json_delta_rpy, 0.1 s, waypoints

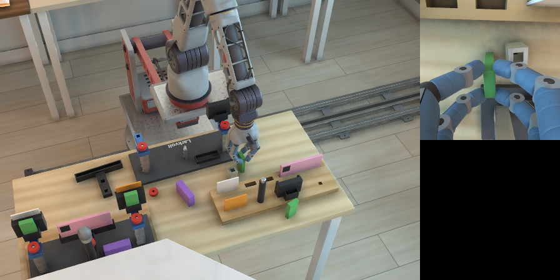R 727 46 73, 0 0 -100, 3 -100 0, 8, tips 19 -13 146, 18 11 146, -18 12 146, -18 -12 146. Base. Camera 1684 -419 1311, -63 23 -74, 35 94 0

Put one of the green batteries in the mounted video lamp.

{"arm": {"position": {"x": -0.9, "y": -0.3, "z": 21.0}, "rotation": {"roll": 0.3, "pitch": 0.0, "yaw": 0.6}, "grip": 0.00, "thumb": {"thumb_x": 0.0, "thumb_y": 9.9, "thumb_z": -4.3}, "index": {"index_x": 0.0, "index_y": -15.4, "index_z": -6.7}, "middle": {"middle_x": 0.0, "middle_y": -15.5, "middle_z": -6.7}, "ring": {"ring_x": 0.0, "ring_y": 15.6, "ring_z": -6.7}}, "base": {"forward": 0.0, "left": 0.4, "turn_left": 0.0}}
